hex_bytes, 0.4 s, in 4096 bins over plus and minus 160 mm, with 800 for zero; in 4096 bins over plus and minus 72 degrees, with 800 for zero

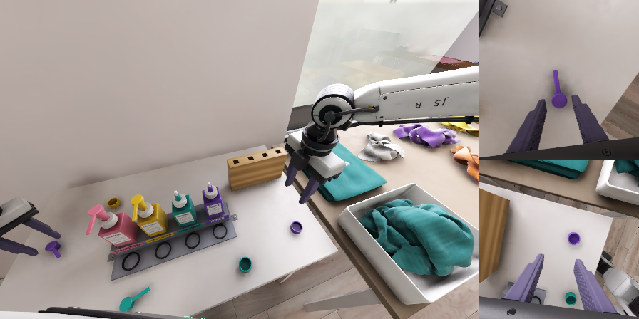R 164 390 265, 0 100 0, 42 0 -91, 54. L -610 536 170, 0 100 0, -53 0 -85, 46. Base. Camera 587, 0 71 71, 100 0 0

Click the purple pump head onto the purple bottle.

80080080080080080093F7F180289A7FE805800A3B800800800
